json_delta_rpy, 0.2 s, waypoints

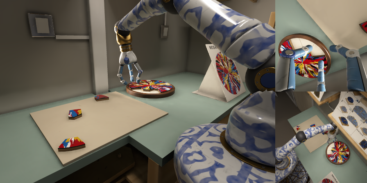R 622 -106 83, -12 -12 -99, 95 27 -15, 53, tips 0 -35 146, 30 17 146, -30 17 146. Base. Camera 29 421 294, 68 -66 -32, -69 -72 1

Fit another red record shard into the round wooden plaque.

{"arm": {"position": {"x": 16.9, "y": 52.0, "z": -0.4}, "rotation": {"roll": 1.5, "pitch": -3.5, "yaw": -14.1}, "grip": 0.42, "thumb": {"thumb_x": 0.0, "thumb_y": -2.6, "thumb_z": 0.3}, "index": {"index_x": 3.0, "index_y": 1.0, "index_z": 0.4}, "middle": {"middle_x": -3.0, "middle_y": 2.2, "middle_z": 0.4}}, "base": {"forward": 0.0, "left": 0.2, "turn_left": 0.0}}
